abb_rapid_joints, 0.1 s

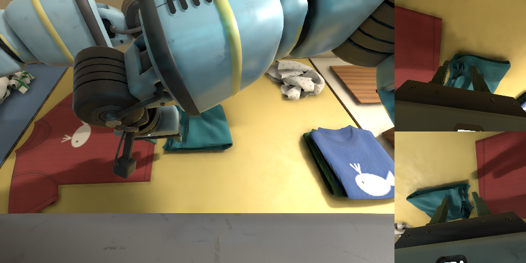R joints 145 -5 -101 102 -84 84 -77, 407 78 68, 23 -12 -97, -2 99 -13, 54. L joints 132 25 -95 90 -76 83 65, 541 78 59, -10 -13 -99, 4 -99 13, 50. Torso joints 268. Base. Head 0 58. Camera 224 0 394, 53 0 -85, 0 -100 0
T_ROB_R: MoveAbsJ [145.0,-5.3,-101.5,102.1,-84.3,83.7,-76.6], vmax, fine, tool0;
T_ROB_R: g_MoveTo 54.1;
T_ROB_L: MoveAbsJ [131.7,25.5,-95.1,89.7,-76.0,83.3,65.2], vmax, fine, tool0;
T_ROB_L: g_MoveTo 50.4;
Set_torso [268.0];
Set_base [0.0,0.0,0.0];
Set_head [0.0,58.0];

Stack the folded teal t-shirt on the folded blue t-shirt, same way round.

T_ROB_R: MoveAbsJ [146.6,-5.4,-100.7,103.8,-84.5,84.2,-73.0], vmax, fine, tool0;
T_ROB_L: MoveAbsJ [131.3,24.8,-95.1,88.9,-75.4,83.6,65.1], vmax, fine, tool0;
